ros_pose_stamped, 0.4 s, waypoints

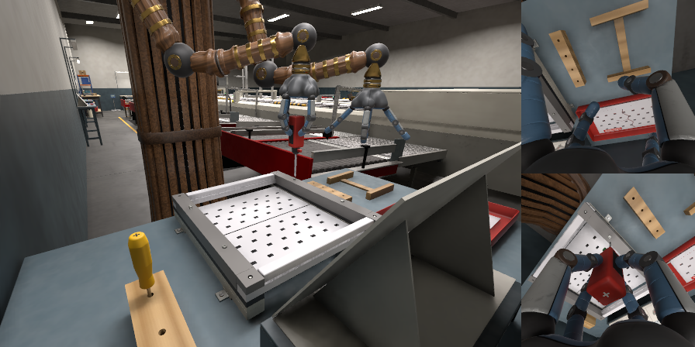R 433 243 280, -2 -2 -100, 100 0 -2, 35, tips 0 -26 179, 26 5 178, -5 29 178, -29 -3 179. L 517 519 237, 0 0 -100, -50 86 0, 54, tips 0 37 178, 143 0 160, 0 -36 179, -140 0 163. Base. Camera 1067 -336 420, -78 53 -33, 56 83 0
right_pose: {position: {x: 0.4332, y: 0.2427, z: 0.2797}, orientation: {x: 0.707, y: 0.707, z: -0.014, w: 0.001}}
right_gripper: {position: 0.0350}
right_thumb: {thumb_x: 0.0000, thumb_y: -0.0260, thumb_z: 0.1786}
right_index: {index_x: 0.0257, index_y: 0.0046, index_z: 0.1776}
right_middle: {middle_x: -0.0050, middle_y: 0.0286, middle_z: 0.1783}
right_ring: {ring_x: -0.0286, ring_y: -0.0025, ring_z: 0.1791}
left_pose: {position: {x: 0.5175, y: 0.5192, z: 0.2373}, orientation: {x: 0.261, y: -0.965, z: 0.002, w: 0.000}}
left_gripper: {position: 0.0537}
left_thumb: {thumb_x: 0.0000, thumb_y: 0.0369, thumb_z: 0.1785}
left_index: {index_x: 0.1434, index_y: -0.0005, index_z: 0.1599}
left_middle: {middle_x: 0.0002, middle_y: -0.0364, middle_z: 0.1789}
left_ring: {ring_x: -0.1400, ring_y: 0.0002, ring_z: 0.1628}
base: {forward: 0.0000, left: 0.0000, turn_left: 0.000}

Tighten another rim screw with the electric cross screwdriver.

right_pose: {position: {x: 0.4255, y: 0.2512, z: 0.2765}, orientation: {x: 0.707, y: 0.707, z: -0.025, w: -0.007}}
right_gripper: {position: 0.0202}
right_thumb: {thumb_x: 0.0020, thumb_y: -0.0035, thumb_z: 0.1658}
right_index: {index_x: -0.0053, index_y: 0.0036, index_z: 0.1576}
right_middle: {middle_x: -0.0030, middle_y: -0.0044, middle_z: 0.1583}
right_ring: {ring_x: 0.0054, ring_y: -0.0022, ring_z: 0.1581}
left_pose: {position: {x: 0.5171, y: 0.5192, z: 0.2376}, orientation: {x: 0.261, y: -0.965, z: 0.002, w: 0.000}}
left_gripper: {position: 0.0540}
left_thumb: {thumb_x: 0.0000, thumb_y: 0.0371, thumb_z: 0.1783}
left_index: {index_x: 0.1476, index_y: -0.0005, index_z: 0.1557}
left_middle: {middle_x: 0.0002, middle_y: -0.0373, middle_z: 0.1788}
left_ring: {ring_x: -0.1456, ring_y: 0.0002, ring_z: 0.1571}
base: {forward: 0.0000, left: 0.0001, turn_left: 0.000}
